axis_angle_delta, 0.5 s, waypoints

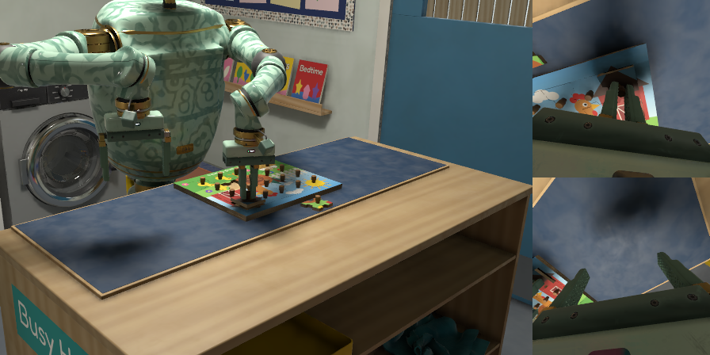R 481 -368 139, 0 0 -100, -42 -91 0, 110. L 547 -116 50, 1 0 -100, -50 -87 0, 12. Base. Camera 1514 -1017 560, -67 66 -34, 70 72 3

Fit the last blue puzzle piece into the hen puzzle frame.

right position: 0.0 0.0 0.0; rotation: -0.94 -0.13 -0.31 0.1
left position: 0.0 0.1 -0.4; gripper: 0.0
base: 0.0 0.0 0.0
